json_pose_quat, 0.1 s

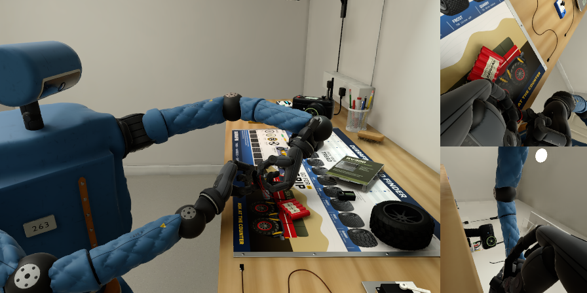R 453 401 964, 33 91 -26, -51 40 76, 11, tips 14 27 123, 25 65 125, 6 45 63, -14 42 57. L 463 397 968, -60 -79 -12, -49 25 84, 0, tips 17 -39 108, 24 -48 109, 6 -44 65, -13 -42 58. Camera 907 -133 1333, -69 63 -37, 68 73 -3
{"right": {"position": [0.453, 0.401, 0.964], "rotation": [0.297, -0.124, 0.783, 0.532], "gripper": 0.011, "thumb": [0.014, 0.027, 0.123], "index": [0.025, 0.065, 0.125], "middle": [0.006, 0.045, 0.063], "ring": [-0.014, 0.042, 0.057]}, "left": {"position": [0.463, 0.397, 0.968], "rotation": [0.663, 0.612, -0.430, -0.028], "gripper": 0.000, "thumb": [0.017, -0.039, 0.108], "index": [0.024, -0.048, 0.109], "middle": [0.006, -0.044, 0.065], "ring": [-0.013, -0.042, 0.058]}}

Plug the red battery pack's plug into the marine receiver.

{"right": {"position": [0.452, 0.401, 0.964], "gripper": 0.000, "thumb": [0.019, 0.053, 0.115], "index": [0.023, 0.040, 0.115], "ring": [-0.013, 0.042, 0.057]}, "left": {"position": [0.463, 0.397, 0.967], "rotation": [0.664, 0.611, -0.430, -0.028], "thumb": [0.018, -0.048, 0.104], "index": [0.023, -0.042, 0.104], "middle": [0.006, -0.044, 0.066], "ring": [-0.014, -0.042, 0.059]}}
